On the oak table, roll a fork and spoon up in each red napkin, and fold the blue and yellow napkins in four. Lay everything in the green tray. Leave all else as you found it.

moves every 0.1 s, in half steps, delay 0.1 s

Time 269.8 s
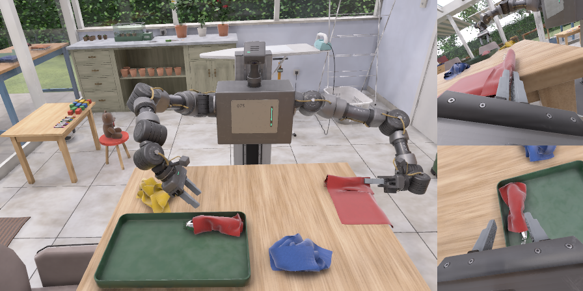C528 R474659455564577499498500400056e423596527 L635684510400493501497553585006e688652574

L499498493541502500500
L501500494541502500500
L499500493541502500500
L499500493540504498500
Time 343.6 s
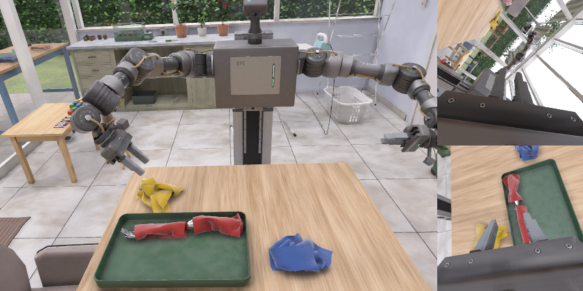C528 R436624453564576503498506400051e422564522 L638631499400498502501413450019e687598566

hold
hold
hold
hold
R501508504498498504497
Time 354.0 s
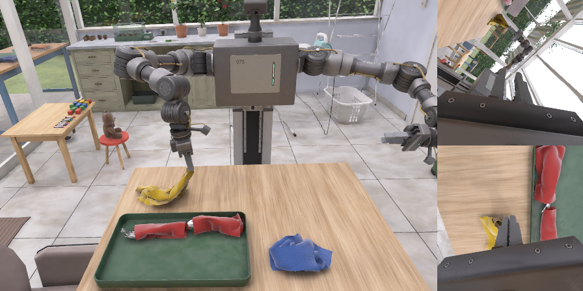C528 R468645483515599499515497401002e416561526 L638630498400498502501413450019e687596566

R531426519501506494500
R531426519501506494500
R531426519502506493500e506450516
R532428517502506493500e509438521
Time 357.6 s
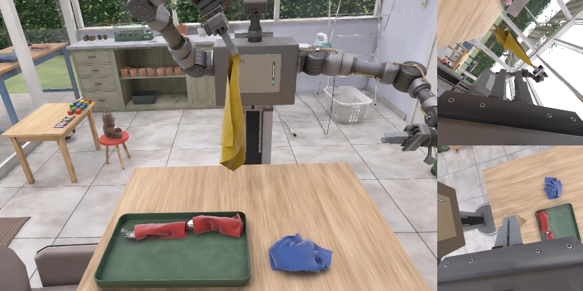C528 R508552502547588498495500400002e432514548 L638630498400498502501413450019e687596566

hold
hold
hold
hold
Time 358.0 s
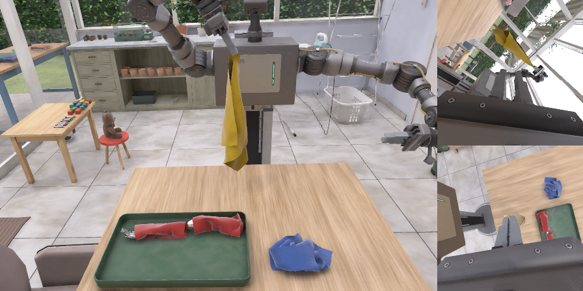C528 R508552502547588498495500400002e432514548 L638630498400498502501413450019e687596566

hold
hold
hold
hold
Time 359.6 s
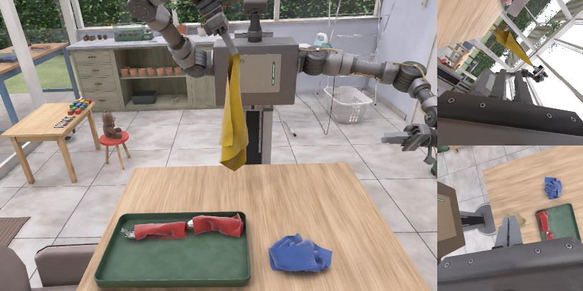C528 R508552502547588498495500400002e432514548 L638630498400498502501413450019e687596566

hold
hold
hold
hold
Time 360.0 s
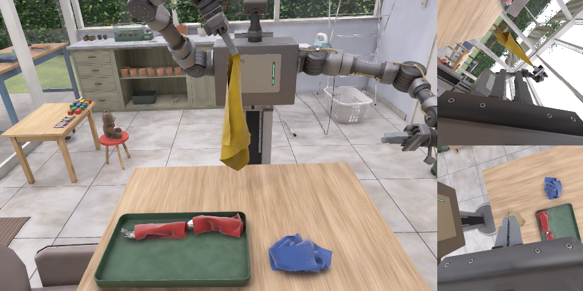C528 R508552502547588498495500400002e432514548 L638630498400498502501413450019e687596566

hold
hold
hold
hold
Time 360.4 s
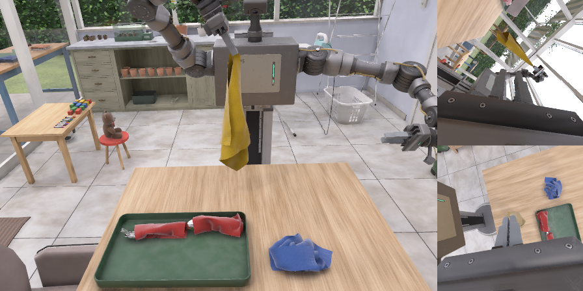C528 R508552502547588498495500400002e432514548 L638630498400498502501413450019e687596566

hold
hold
hold
hold
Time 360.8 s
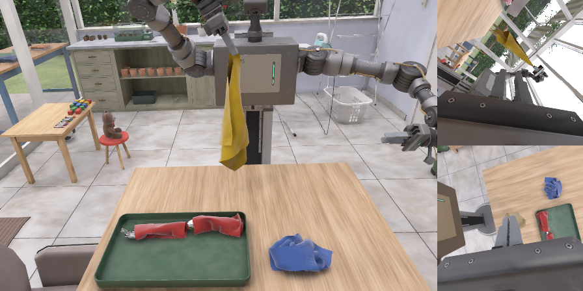C528 R508552502547588498495500400002e432514548 L638630498400498502501413450019e687596566

hold
hold
hold
hold
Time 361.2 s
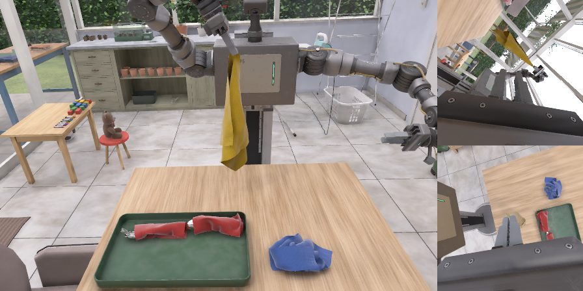C528 R508552502547588498495500400002e432514548 L638630498400498502501413450019e687596566

hold
hold
hold
hold
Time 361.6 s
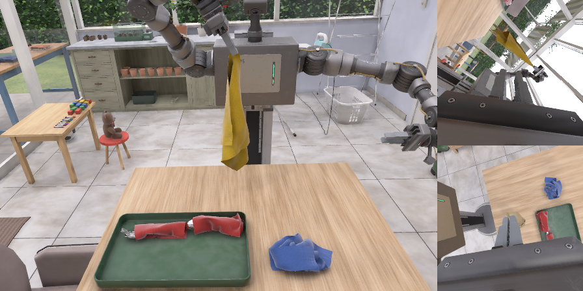C528 R508552502547588498495500400002e432514548 L638630498400498502501413450019e687596566

hold
hold
hold
hold
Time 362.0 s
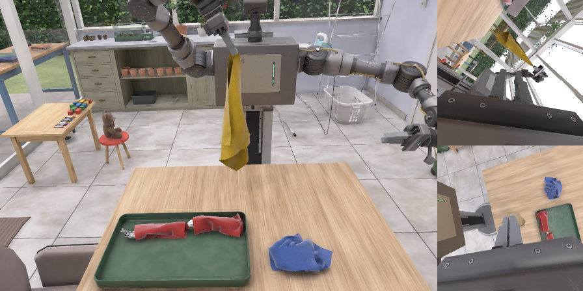C528 R508552502547588498495500400002e432514548 L638630498400498502501413450019e687596566

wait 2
R497500500497498500500 L492500499493500501500
R497502500497494500500 L482498500487500500503
R497502500496492501500 L472498500480500501500
R497504500496490501500 L466498500474500500500
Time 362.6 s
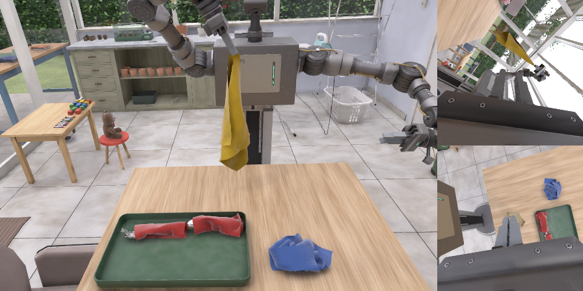C528 R508553502547588498498499400002e431514548 L636630498400498502501411455019e687597566

R498502501494488502500 L460500499470500501500
R498504501494486502500 L457500499467500501500
R497504500494486502500 L455500499467500501500
R496504501493486501500 L453500497467500501503
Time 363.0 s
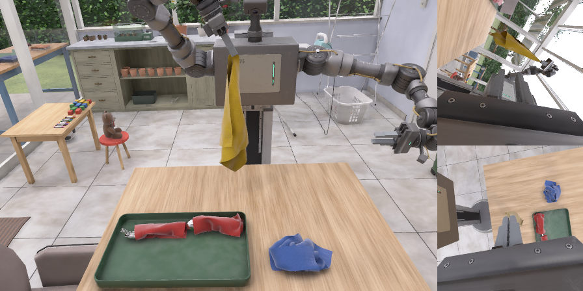C528 R507553502546589498506495400002e432513548 L628630498400498503502403475022e687598566

R496504501493486501500 L452498495467500501500
R496504501493486501500 L451500497467500501500
R496504498494488502500 L452500498467500501500
R497504500494488502500 L452500498467500501500
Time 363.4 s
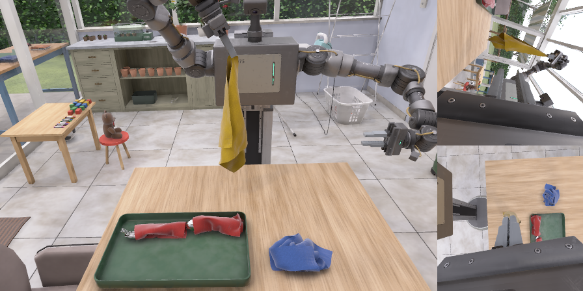C528 R507554502546589499516491402002e431513548 L618630497400498503502400497025e686600565

R497504500493486504500 L449498498467500501500
R496504501493486504500 L446500498467500501503
R496502501494486502500 L446500498469500500500
R496502501494486502500 L448500496469500500504
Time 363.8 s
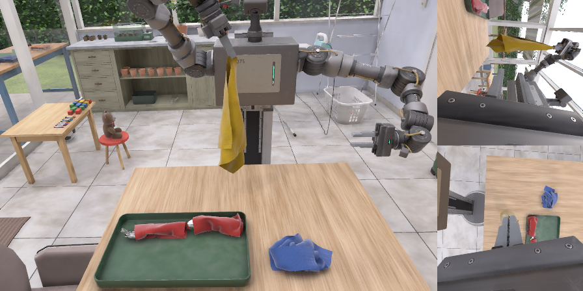C528 R506555502544590499524487404002e432513549 L608630497400498504503402519028e685601563

R497504500493486501500 L445498496466502500500
R497504500493486501500 L445500496467502501500
R497504500493486501500 L445500496467500501500
R496504501494486502500 L443500498467500501503
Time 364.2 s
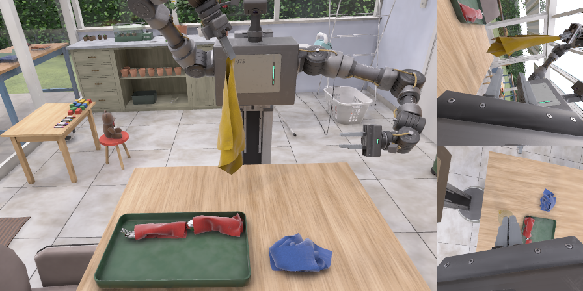C528 R506556502543590499534483408002e432512550 L597630496400499505503409541029e683602559

R497504503494486502500 L443500498467500501500
R497504503494486502500 L442500496467500501500
R497504500494486502500 L442500496467500501500
R497504500494486502500 L439500496466500502500
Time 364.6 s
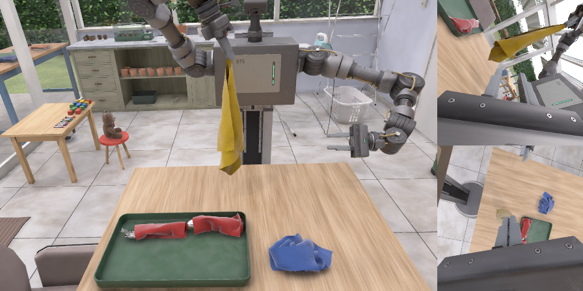C528 R505557502542591499543479412002e432512550 L586630495400500505504420560032e681604554

R497504500494486502500 L438502497467500504500
R496504501494486502500 L439502496468500503503
R496504501493486501500 L438502497468500503500
R497504500493486501500 L435502494467498501504
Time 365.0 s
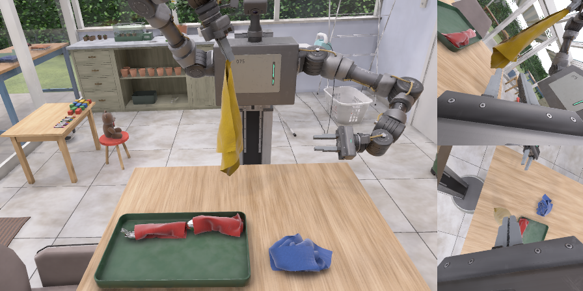C528 R505558502541591499551477417002e433511551 L574630494400499506505436577035e677607548

R497504500493486501500 L434502495467498501500
R497504500494486502500 L432502494467500501500
R496502501494486502500e503492510 L434504495467500501500
R496502501494486502500 L431504495466500502500
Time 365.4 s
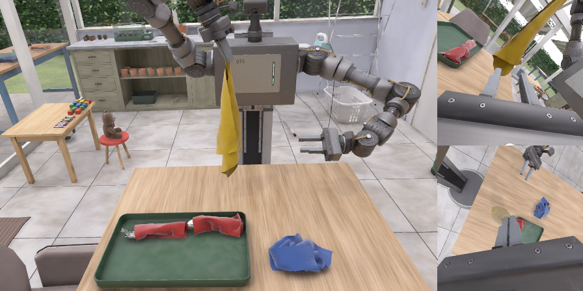C528 R504558502540592499559474424002e432511551 L561631492400500506505455589036e671610542

R496504501494486502500 L431502495466500502503e462510461
R497506500494488502500 L431502495468500503500e460510461
R497504500493488501500 L430504493468500503500e458510462
R497504500493486501500 L428506495468500503500
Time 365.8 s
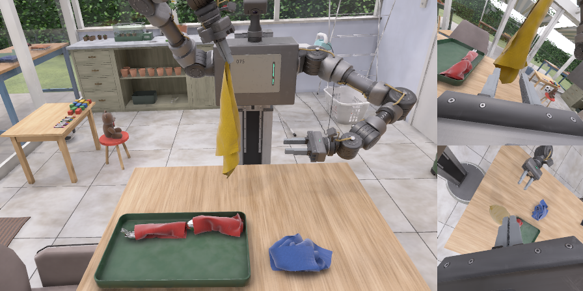C528 R503559502539592499566472430002e433510552 L547631491400499506506476597039e664612534

R497502503494486502500 L435504497470500501500
R497502503494490502500 L445502496476498502500
R498502501496492501500 L461502496480498501500
L470502499487500500500
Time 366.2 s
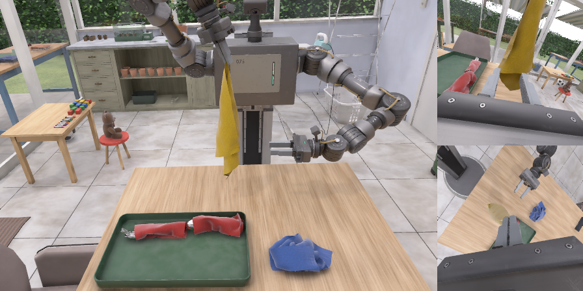C528 R503560503538593498572469438002e432510553 L534632490400499506506497600039e654616526

R499500498500496500500 L483500498493500501500
hold
R500500500
hold
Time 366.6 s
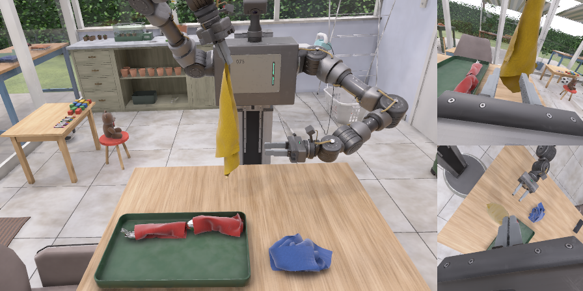C528 R503560502538592499573469439002e433509553 L532632490400499506506500600039e652616525

hold
hold
hold
hold
hold
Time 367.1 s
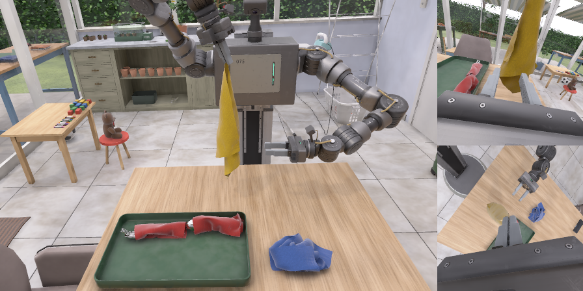C528 R503560502538593499573469439002e432510553 L532632490400499506506500600039e653616525

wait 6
L500500500
hold
hold
hold
hold
L493500501500494500500
L486500501500488500500
L476498502500482500500
L471496503500478500496
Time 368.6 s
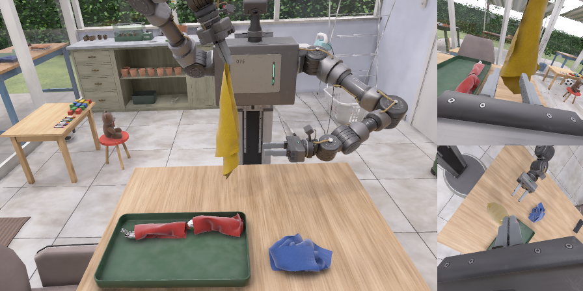C528 R503560502538593499573469439002e432510553 L530632490400499501501500600039e653617525

L466496502500474500500
L463498502500472500495
L463498502500472500500
L464498504500472500497
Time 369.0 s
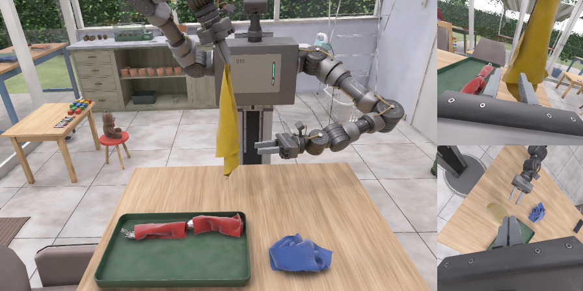C528 R503560502538593499573469439002e432510553 L523632490401499483483500599034e651621526

L468498503500474500500
L473498502500478500500
L480500501500482500500e479518497
L486500501500488500500e483512496
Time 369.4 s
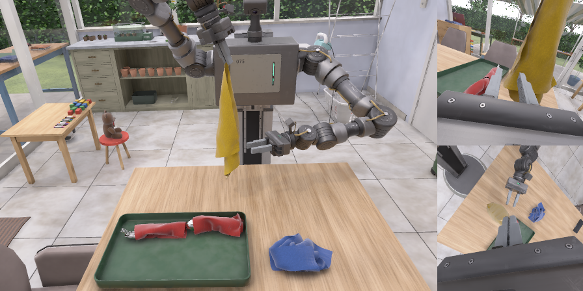C528 R503560502538593499573469439002e433510553 L518632490406500467467500594031e646628526

L493500501
L497498500500498500500
hold
hold
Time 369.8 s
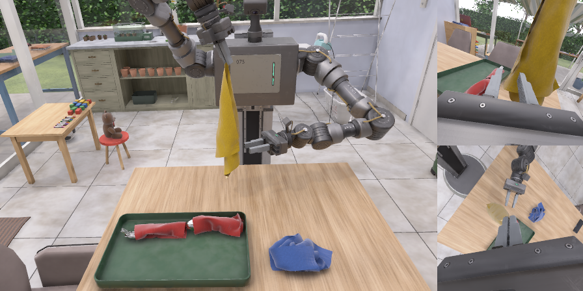C528 R503560502538593499573469439002e433510553 L516631491407500463463500593031e644629526

hold
L494500499
L489500499
L482500497
L481500495
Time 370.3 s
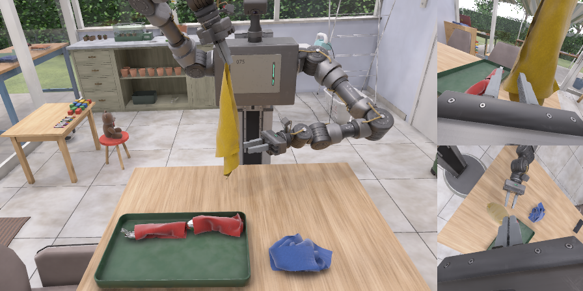C528 R503560502538593499573469439002e433510553 L515631490407500463463500593031e643629525

L479500494
L478498495
L476498494
L476498494
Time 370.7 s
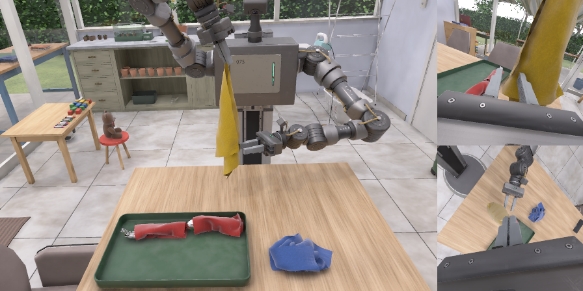C528 R503560502538593499573469439002e433510553 L511631489407500463463500593031e639630524

L477500491
L480500491
L481500490
L485500491
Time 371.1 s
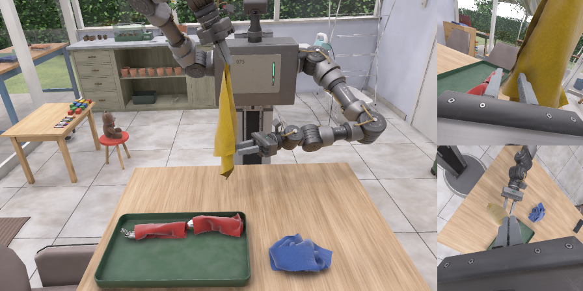C528 R503560502538593499573469439002e433510553 L506631487407500463463500593031e633631521

L488500495
L491500495
hold
L497500500
